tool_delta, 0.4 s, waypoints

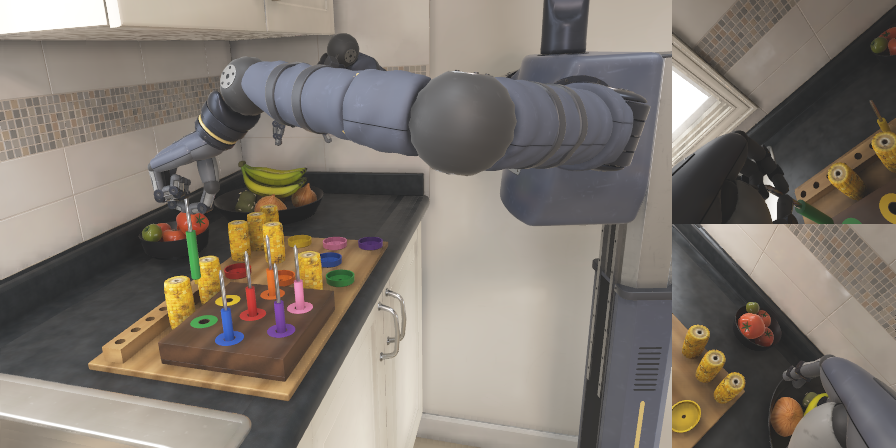R -89 191 1266, 0 100 0, -100 0 8, 96, tips 15 -12 123, 23 106 124, 6 106 125, -10 40 66, -21 39 60. L -232 216 751, -13 99 1, 94 12 -31, 0, tips 18 -37 107, 19 -53 108, 6 -44 67, -10 -42 60, -22 -40 54. Base. Camera 437, -2 31 95, 100 6 0

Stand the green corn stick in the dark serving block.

R500500500500500500500t500500500i500500500m500500500r499500500l500500500 L500502512t500497499i500503498m500500501r500500500l500500500 B500500500
